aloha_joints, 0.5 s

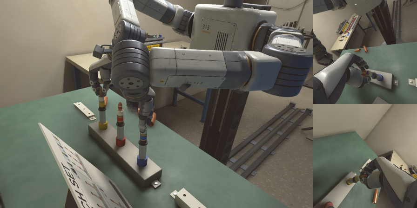R joints 113 10 -120 85 92 -96 140, 578 -103 186, 0 0 -100, 29 -96 0, 2, tips 14 38 124, 23 56 125, 5 54 125, -10 43 56, -22 41 51. L joints 90 24 -89 58 126 -99 -102, 577 127 182, 0 -1 -100, 75 66 -1, 23, tips 15 -28 124, 24 -66 125, 6 -66 125, -10 -40 66, -21 -39 60. Torso joints 691. Base. Camera 879 488 502, -60 -64 -48, -75 66 7
[1.569, 0.425, -1.552, 1.010, 2.200, -1.735, -1.781, 0.24, 0.015, -0.028, 0.124, 0.024, -0.066, 0.125, 0.006, -0.066, 0.125, -0.010, -0.040, 0.066, -0.021, -0.039, 0.060, 1.965, 0.182, -2.098, 1.491, 1.601, -1.678, 2.451, 0.02, 0.014, 0.038, 0.124, 0.023, 0.056, 0.125, 0.005, 0.054, 0.125, -0.010, 0.043, 0.056, -0.022, 0.041, 0.051, 0.691, 0.000, 0.000, 0.000]

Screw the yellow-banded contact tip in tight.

[1.569, 0.423, -1.552, 1.008, 2.200, -1.736, -1.781, 0.24, 0.015, -0.028, 0.124, 0.024, -0.066, 0.125, 0.007, -0.065, 0.125, -0.010, -0.040, 0.066, -0.021, -0.039, 0.060, 1.979, 0.214, -2.096, 1.559, 1.534, -1.623, 2.360, 0.11, 0.014, 0.032, 0.125, 0.024, 0.062, 0.125, 0.005, 0.059, 0.125, -0.010, 0.042, 0.056, -0.021, 0.041, 0.052, 0.691, 0.000, 0.000, 0.000]
